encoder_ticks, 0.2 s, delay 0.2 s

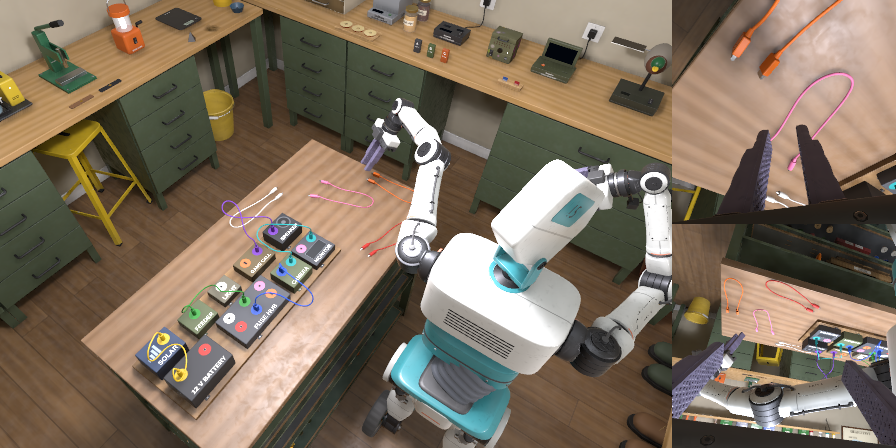R joints 85 20 -33 94 111 -96 -17, 382 21 381, -15 77 -61, -98 -19 0, 128. L joints 111 17 127 44 17 82 -81, 442 630 119, -36 28 -89, -60 -80 0, 28. Torso joints 359. Base. Camera -679 -2 1325, 52 36 -77, 58 -82 1
3015,2272,1670,3123,3314,950,1859,128,3307,2237,3491,2545,2246,2976,1128,28,359,0,0,2048

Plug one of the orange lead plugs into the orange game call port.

3015,2272,1670,3123,3314,950,1860,128,3296,2161,3494,2616,2263,2794,872,28,358,0,0,2048
